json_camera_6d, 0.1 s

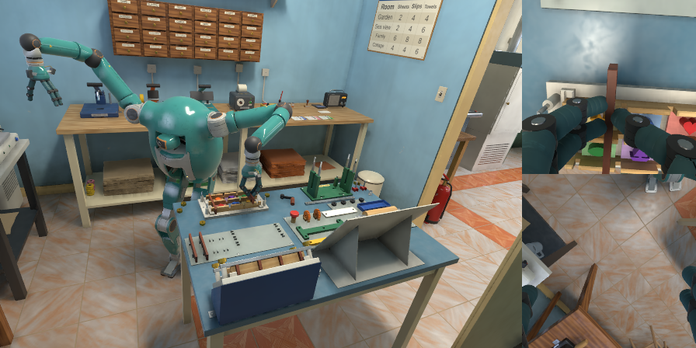R -965 -329 1337, -9 89 45, 97 19 -17, 126, tips 0 -75 146, 12 74 147, -12 74 147. L -47 86 1362, -6 89 45, -92 12 -36, 2, tips 0 10 145, 12 -9 146, -12 -9 146. Base. Camera 805, 9 -89 -45
{"right": {"position": [-0.965, -0.329, 1.337], "rotation": [0.238, -0.419, 0.876, 0.967, 0.185, -0.174], "gripper": 0.126, "thumb": [0.000, -0.075, 0.146], "index": [0.012, 0.074, 0.147], "middle": [-0.012, 0.074, 0.147]}, "left": {"position": [-0.047, 0.086, 1.362], "rotation": [0.378, 0.438, -0.815, -0.924, 0.123, -0.363], "gripper": 0.002, "thumb": [0.000, 0.010, 0.145], "index": [0.012, -0.009, 0.146], "middle": [-0.012, -0.009, 0.146]}, "base": [0.000, 0.000, 0.000]}

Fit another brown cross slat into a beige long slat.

{"right": {"position": [-0.965, -0.329, 1.336], "rotation": [0.238, -0.419, 0.876, 0.967, 0.186, -0.174], "gripper": 0.126, "thumb": [0.000, -0.075, 0.146], "index": [0.012, 0.074, 0.147], "middle": [-0.012, 0.074, 0.147]}, "left": {"position": [-0.027, 0.071, 1.407], "rotation": [0.377, 0.449, -0.810, -0.924, 0.128, -0.359], "gripper": 0.000, "thumb": [0.000, -0.009, 0.134], "index": [0.012, 0.007, 0.139], "middle": [-0.012, 0.006, 0.139]}, "base": [0.000, 0.000, 0.000]}
